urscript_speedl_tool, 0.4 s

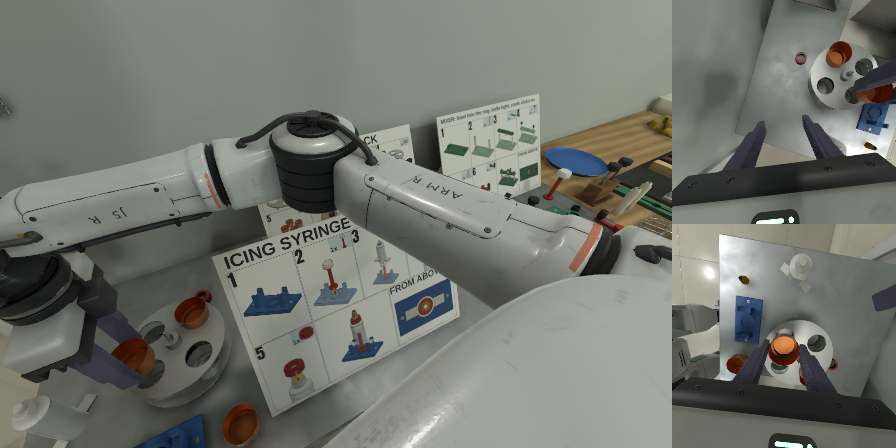R -304 419 153, 0 100 0, -45 0 89, 54. L -477 389 235, 16 97 20, 79 0 -62, 68. Base. Camera 1360, 0 69 72, 100 0 0

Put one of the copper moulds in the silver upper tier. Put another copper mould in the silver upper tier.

speedl(in_tool([0.002, 0.002, 0.011, 0.00, 0.00, 0.00]), a=5) # right
rq_move(166) # right
speedl(in_tool([0.000, 0.000, 0.000, 0.00, 0.00, 0.00]), a=5) # left
rq_move(120) # left
set_base([0.000, 0.000, 0.000])
